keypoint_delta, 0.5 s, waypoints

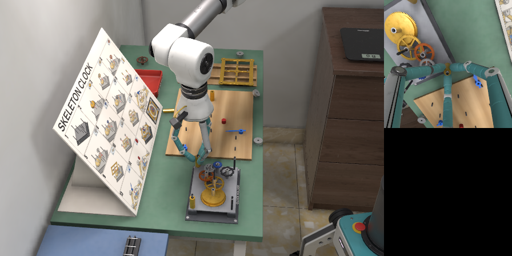R -3 889 936, 2 100 0, -47 1 88, 8, tips 0 -11 199, 9 5 200, -9 5 199. Base. Camera 946, -1 65 76, 100 2 0

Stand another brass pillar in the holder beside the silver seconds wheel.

R500505501497501506504501492t500504499i496497499m504497499 B500500500
